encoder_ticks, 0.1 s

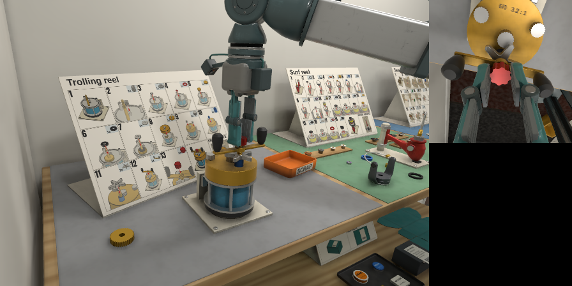R joints 47 103 137 144 0 -103 -154, 537 -531 176, 0 0 -100, -96 -28 0, 23. Torso joints 566. Base. Camera 846 -104 336, -48 -82 -32, -87 50 3
2588,3223,137,144,2048,873,297,23,566,0,0,2048

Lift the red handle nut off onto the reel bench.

2588,3224,137,144,2048,873,187,15,566,0,0,2048
